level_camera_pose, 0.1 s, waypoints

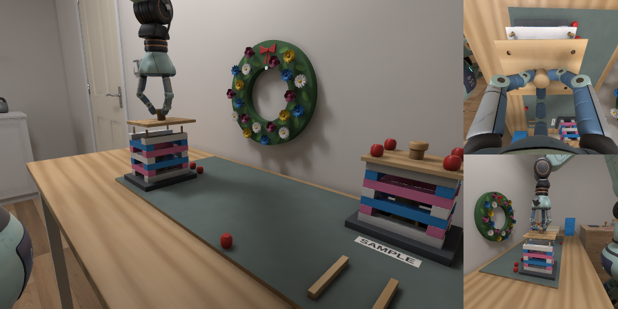R -199 63 724, 1 100 1, 97 -1 25, 23, tips 0 -18 146, 17 10 146, -17 10 146. Base. Camera 283, 0 25 97, 100 -1 0
R450516431501600501597499525023t500500500i500500500m500500500 B500500500

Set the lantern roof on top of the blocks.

R446517435501600501597499524008t500515493i480488489m518490490
